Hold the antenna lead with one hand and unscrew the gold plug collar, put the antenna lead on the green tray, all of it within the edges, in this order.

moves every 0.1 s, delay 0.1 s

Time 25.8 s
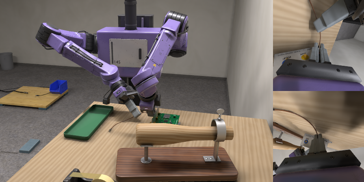C520 R503624501555564447530544585002e403549555 L517620499514584552522446581008e542535535

L500498497449500513500e547438550
L499497497446500515500e549447553
L498497497448500515500
L497496498455501514500
L497496499469501510500
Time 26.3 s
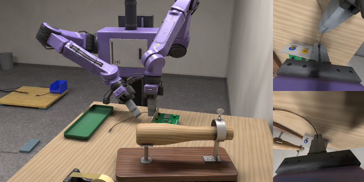C520 R504623501555564447530544584002e403549555 L517621498496598482526518595008e556512554

L497496500482500506507
L498497501
hold
L501500501499500500500
L501501500504500499500
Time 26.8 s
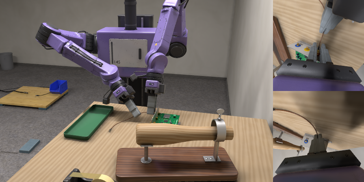C520 R503623501555564447530544584002e403549555 L516620497489591461524540588015e548505566

L500501500517500495500
L501501502532500491500e534523458
L503501502545500487500e514534448
L504501504553500486500e481542446
L500499505555500486500e463553446
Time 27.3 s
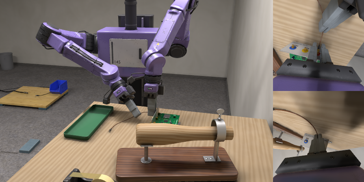C520 R504624501555565447530544584002e403549555 L518621498500600495526505597015e555511555

L497497506553501487500
L497497504542502490500
L499499502528502493491
L501500501515501496500
hold
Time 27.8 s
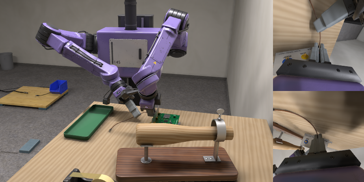C520 R503624501555565447530544585002e403549555 L517620499514583554522444580008e543532536

hold
hold
L500500501490500502500
L499499500475500506500
L499499498460499511500e529438542
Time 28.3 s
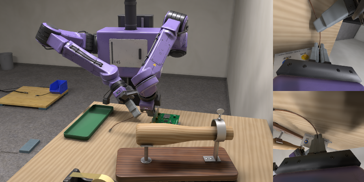C520 R503624501555564447530544585002e403549555 L517620499514584552522446581008e542535535

L500499497450500514500e546438550
L499498497446500515500e548446553
L498497497447501515500
L496497498454501514500
L497497499468500510500
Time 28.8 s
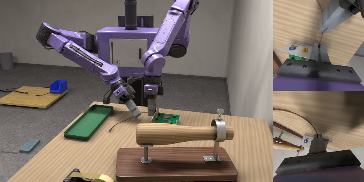C520 R504623501555564447530544584002e403549555 L517621498496598482526518595008e556511554

L497497500482500506507
L498497501
hold
hold
L501501500504500498500
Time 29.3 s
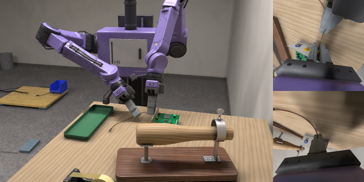C520 R503623501555564447530544584002e403549555 L516620497489591461524541588015e547505566

L500501501518500494500
L501501502533500490500e532524457
L504501502546499487500e513535447
L504500503554500486500e479544446
L500499505555500486500e462554446
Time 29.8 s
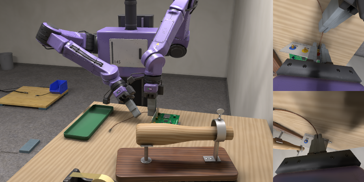C520 R504624501555565447530544584002e403549555 L518621498501600497525503597015e555511555

L496497506552501487500
L497498504541501490500
L500499502527501493491
L501500501514501496500
L500500501506501498500
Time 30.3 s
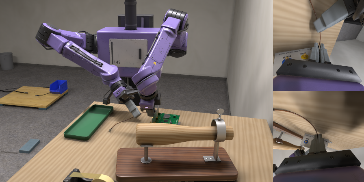C520 R503624501555565447530544585002e403549555 L517620499514583554522444580008e543533536

hold
L500500501500500500500
L500500501489500503500
L499499499473499508500
L499499498458499512500e526436545
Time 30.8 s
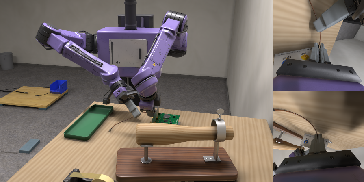C520 R503624501555564447530544585002e403549555 L517620499514584552523446581008e542534535

L500498497450500514500e539437552
L499497497448500514500e540446554
L498497497449500514500
L497497497453500514500e486464556
L497496499466501510500
